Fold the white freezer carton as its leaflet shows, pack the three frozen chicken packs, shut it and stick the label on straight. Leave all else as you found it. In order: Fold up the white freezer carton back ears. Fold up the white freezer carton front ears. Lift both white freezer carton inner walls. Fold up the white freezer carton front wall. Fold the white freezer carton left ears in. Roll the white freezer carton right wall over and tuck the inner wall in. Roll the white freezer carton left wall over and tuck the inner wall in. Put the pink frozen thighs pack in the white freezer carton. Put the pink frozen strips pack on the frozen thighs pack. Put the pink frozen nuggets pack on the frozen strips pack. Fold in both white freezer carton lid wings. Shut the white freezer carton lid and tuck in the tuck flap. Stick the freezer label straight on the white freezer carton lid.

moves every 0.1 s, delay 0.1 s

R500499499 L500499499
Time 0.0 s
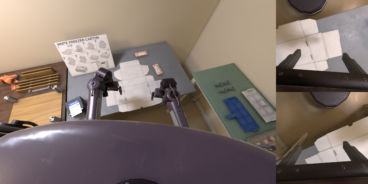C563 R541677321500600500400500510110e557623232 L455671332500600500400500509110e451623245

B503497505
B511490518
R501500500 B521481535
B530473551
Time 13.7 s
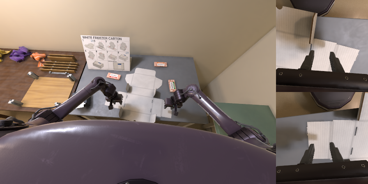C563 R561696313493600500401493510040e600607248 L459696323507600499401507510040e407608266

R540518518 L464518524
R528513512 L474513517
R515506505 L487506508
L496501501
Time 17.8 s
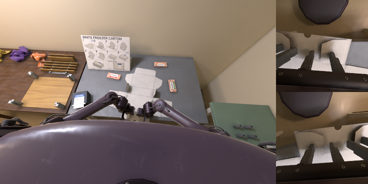C563 R508705298484599504403483520040e581617249 L484705303517599497404517520040e413614261

R521477496499500495500 L480477504501500505500
R526477496499500495500 L475477506501500505500
R530477501499500496500e509496498 L473476512501500504500e490491509
R536478506499500497500 L470478520500500503500
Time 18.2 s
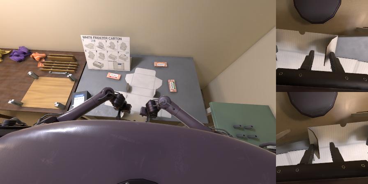C563 R517695297490600502403490520040e584617246 L476695305510599499403510521040e409612261

R544489514 L465490530500500502500
R552503520 L462503538
R555513521 L459512540
R554518519 L459518539
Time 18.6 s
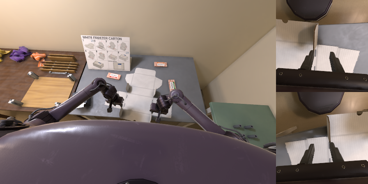C563 R536691302493600501402493520040e592613246 L461691318507600499402507521040e405607266

R554521518 L458521537
R552522517 L460521535
R542518513 L467518528
R529512509 L477512520
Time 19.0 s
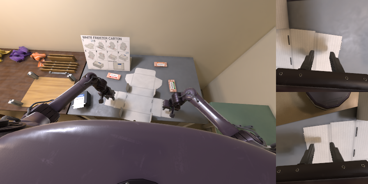C563 R559700310493600501402493520040e599608246 L443700335507600498402507521040e405604273

R515506504 L488506509
hold
hold
hold
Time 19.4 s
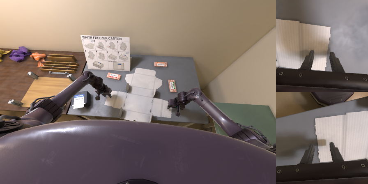C563 R567704313493600501402493520040e601607246 L437704340507600499402507521040e407603276

hold
R500500500
R500504500 L500504500
R499512499 L500512500
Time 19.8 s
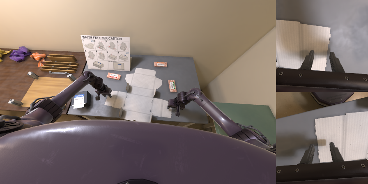C563 R567704313493600501402493520040e601607247 L437704340507600499402507521040e407603277

R497515499 L501514500
R497512499 L502511499
R495507500 L504507498
R491504501 L509504497
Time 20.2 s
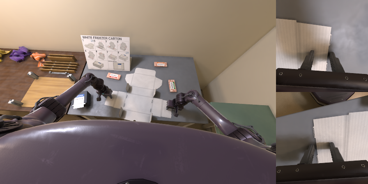C563 R566709313493600501402493520040e598608248 L437709341507600499402507521040e410604278

R489503501 L511503496
R491501500 L509500497
R494496500 L507496497
R494490500 L507490497
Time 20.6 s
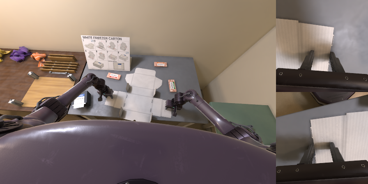C563 R565709314495600501402495520040e597609249 L438709341506600499402506520041e411605278

R493484500501500504500 L508483496499500496500
R490479499502500508500e509494497 L510479496498500492500
R485476500503500511500 L514476495498501489500
R481474502503500514500 L519475495498501486500
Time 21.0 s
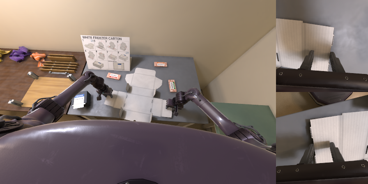C563 R564703314491600502403490521041e600607247 L439703340509600498402510520041e408604277

R478477503503499512500 L521478494498501488500
R478482503502499507500 L522483494
R485489502 L514490496499500496500
R499494499500500503500 L500495499499500497500
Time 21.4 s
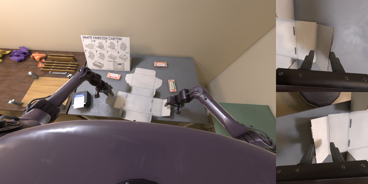C563 R558693316479598505404478520041e603606246 L445693340521598496405522520041e405603276

R514506496 L486506502
R525521493 L476521504
R523531493 L478530502
R512531496 L488530501
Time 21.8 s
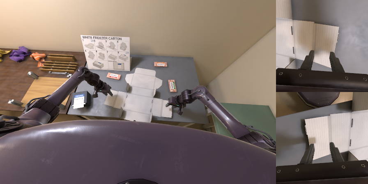C563 R563696314477597505405476520040e604605243 L440697340524597495405524520040e406602276

R500524499 L500524499
R491513501 L509513497
R489501501 L511501497
R490491501 L509491497
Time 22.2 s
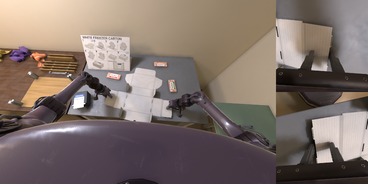C563 R564707313476597505405476520040e601607244 L439707340524597495405525520040e410604279

R489484501 L510485496
R487482501 L512482495
R485482502 L514482495
R486482502 L514482497
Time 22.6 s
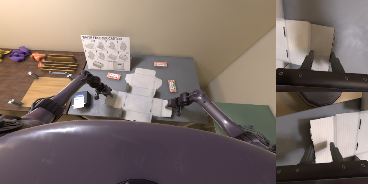C563 R561702314477597505405477520040e601607245 L442702340523597496405524520041e408604277

R486488502501500505488 L513489497499500495487
R489499501502500512500 L511500496497500488500
R493504500503500513500 L508505496497500487500
R497503500502500507500
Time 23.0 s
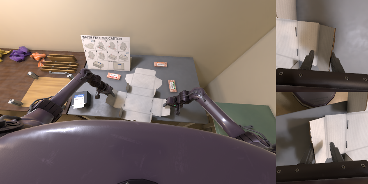C563 R556698315469595506407468520040e602607244 L447698339531595494407532519041e408604277

hold
hold
R500499499500500500472 L500499499500500500472
R500499499
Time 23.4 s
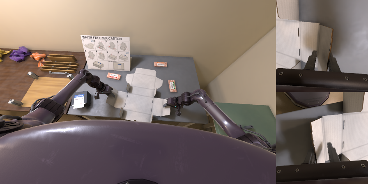C563 R555699315463593508409462519028e601607243 L448699338537593492409537519028e409604277

hold
hold
hold
hold
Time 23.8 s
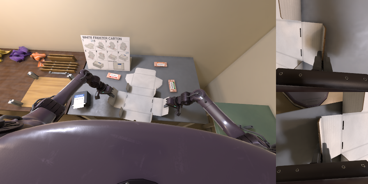C563 R554699315462592508410461519002e601607243 L449699338538592492410539519002e409604277

R502492499499500494500 L498491499502500506500
R498483500498500490500 L502482499503500510500
R491475500497500487500 L508474497503500513500
R485471501497500486500 L514470496503500514500
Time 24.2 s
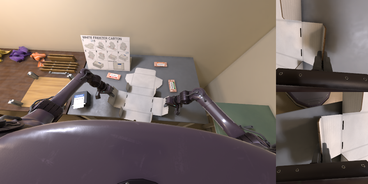C563 R553695316468594507408467519002e601607243 L450695338532594494408533519002e407604275

R478470504497500486500 L522470495503500514500e505498508
R474473505496500486500e477501540 L527473494503500514500e510496517
R474479505497499487500e480494545 L525479495503500512500e512494521
R477485505498499490500e487483549 L522485496502500510500e514494521
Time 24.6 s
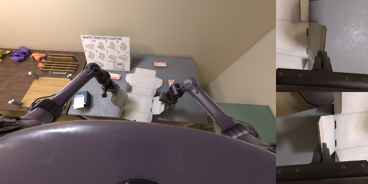C563 R545683317489599503403489521002e595608255 L458683336511599498403511520002e408603278

R479488503498500491500e492472553 L521488495502500509500e515492522
R481491502498500492500e489467552 L522490494502501508500e514485528
R485494501498500493500e486472541 L518493495501500506500e512482527
R493496500e490485522 L508496497501500503500e507489516
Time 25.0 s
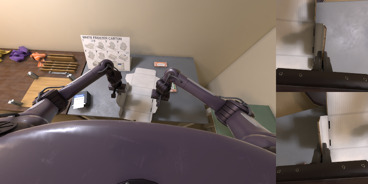C563 R536678319504600500402504521002e591597275 L467678334496600501402496520002e413599287

R504501498500500503500e510493500 L496501499499500497500e493492503
R520507493502500513500e540494475 L479507502497500487500e470486492
R533514490504500521500e558492454 L467513504496500479500e458484482
R537520491506500526500e555491445 L464519506496500475500
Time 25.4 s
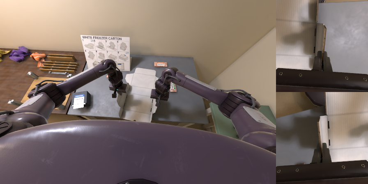C563 R538679318499600499402500521002e596592276 L465679334501600499402501521002e409593289

R531519494506500523524e538491455 L470519506497500477524
R518510497504500513500 L483511504499499487500
R506503500
hold
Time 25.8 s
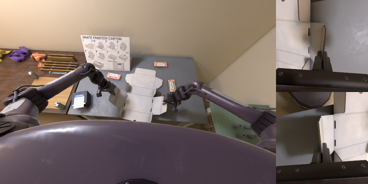C563 R549686316470595506407469519009e613589259 L453686337530595494407531520002e398591283

hold
hold
R501491497500500499540 L499491499500501500540
R503472496500498499540 L497472500500502500540
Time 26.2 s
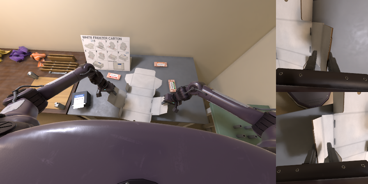C563 R550686316470595506407469519026e613589258 L453686337530595494407531519026e398591282

R495462495502492498540 L503462501502507501540
R472474491503481496540 L519474500504519503534
R452489488504472494540 L535489499505529504500
R443497487505468492540 L543496501505533504500e532500530
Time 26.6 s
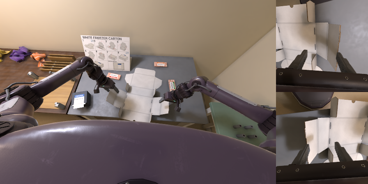C563 R545675315472596505404472505066e614586261 L456675338528596493410528534083e397587285

R443501488505467491533 L542500502506533504500e535497531
R445508487505466492500 L537507503507534505500
R449517487505466492500e450511533 L530517504507534505500
R452528488505467492500e446510528 L523529507506533504500
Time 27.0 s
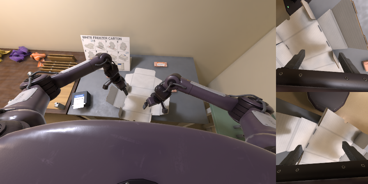C563 R520676309483599501412485456106e597593275 L474675338517598490437518576089e411587296

R454535490506467492500 L519536510506533504500
R456538491506467492500 L517539512507534504500
R456538491505467492500 L517540512507534504500
R456537491505467492500 L516540511507533504500
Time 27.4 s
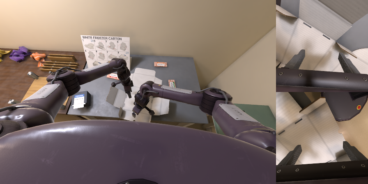C563 R500691305495600503444500417110e573597285 L483691343506600493482508598089e430589302

R463530492505472494500 L514532509506528503500
R481515496503485497500 L507516505504515502500
hold
R501499499
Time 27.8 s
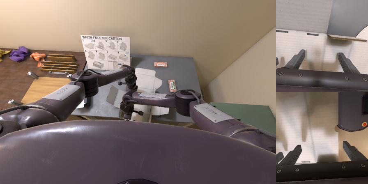C563 R486703302502600508480508402110e551599285 L489704347500600500521500598089e448592302

L501499498
hold
hold
R501499499 L500498497
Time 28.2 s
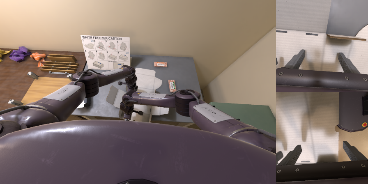C563 R485703303502600508480508402110e550599285 L489704347500600500521500598089e447592302

L500498496
L500498497
R501499499
hold
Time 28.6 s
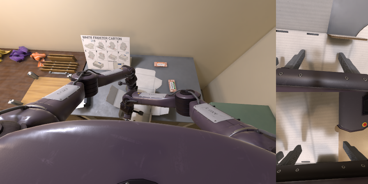C563 R485703303502600508479508403110e551599285 L489704347500600500520500598089e447592302

L500499499
R500503499 L499505499
R500507499 L498511499
R499509499 L498512498
R499509500 L500508499
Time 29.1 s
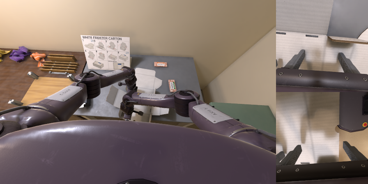C563 R485705303502600508479508403110e550600284 L488708347500600500520500598089e449593301

R499508500 L500505499
R501508501 L500505498
R502506505 L500507498
R502502510 L500509498
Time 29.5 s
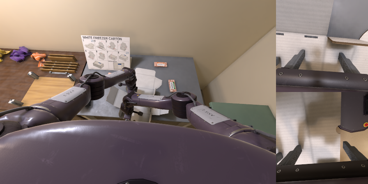C563 R485709304502600508479509403110e547601284 L488709348500600500520500598089e454594301

R502497509
R502495506
R502492507
R503489508e504493508
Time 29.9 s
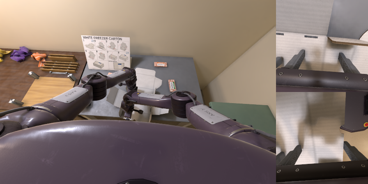C563 R485708307502600508480508402110e547600286 L489709349500600500520500598089e456594302

R503487509
R503486510
R503485511
R503485511500501500500
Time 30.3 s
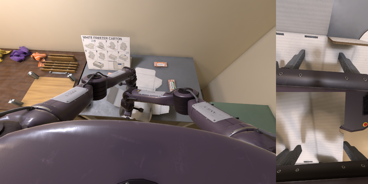C563 R486703308502600507480507402110e548598288 L489709350500600500520500598088e456593301

R502493506
R501503498502500500500
R507511489503500500500
R517515483
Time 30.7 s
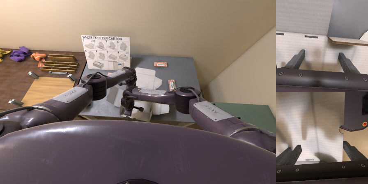C563 R486702308501600507480507402110e550597288 L489709349500600500520500598088e456593301

R532513482
R544508486 L499509495
R534504493
R514501498
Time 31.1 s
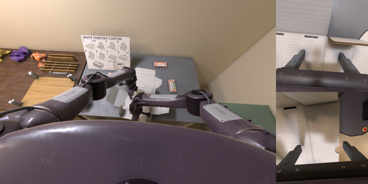C563 R500707301502600508479509403110e562600286 L488709349500600500520500598088e456593301

hold
hold
hold
hold
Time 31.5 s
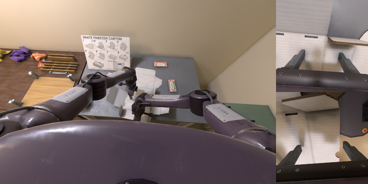C563 R502707301502600508480509402110e566599286 L489709349500600500520500598088e456593301

hold
R500501501
hold
hold
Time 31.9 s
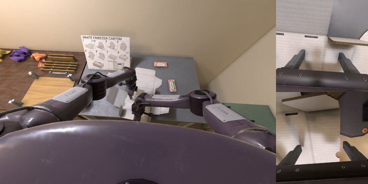C563 R502707301501600508480508402110e565599286 L488709349500600500520500598088e455593301

hold
R502499506
R504498512
R504494511e500493506
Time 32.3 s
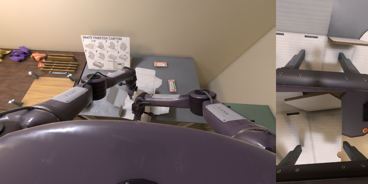C563 R502707303502600508479509403110e565599286 L488709349500600500520500598088e455593301

R502489509
R503484513499500500500
R504481517498501500500
R505480522499501500500
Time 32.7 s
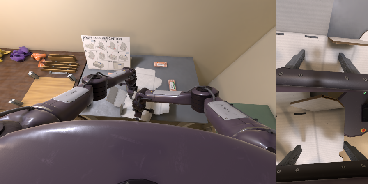C563 R503702306501600505480505402110e566597289 L489709350500600500520500598088e456594301

R504481525499501501500
R504485527499501501500
R504490528500501500500
R505495526
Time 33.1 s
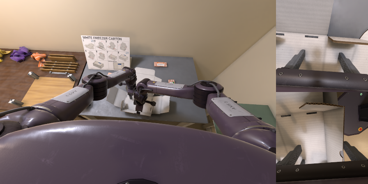C563 R504694314500600500480500402110e567592292 L488709350500600500520500598088e456594301

R504500522501501500500
R503514513
R502527506501500500494
R501532502500500500500
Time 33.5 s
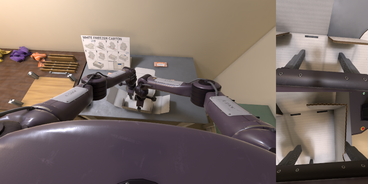C563 R506697321500600499479499402110e565591293 L488709349500600500520500598088e456594301

R500529502499500500500
R501522501499500500500
R500514500
R500509499
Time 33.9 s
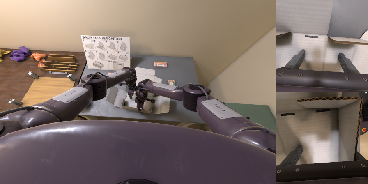C563 R506708321499600498480498402104e558596290 L489709349500600500520500598088e456594301

R500509498
R500509498
hold
hold
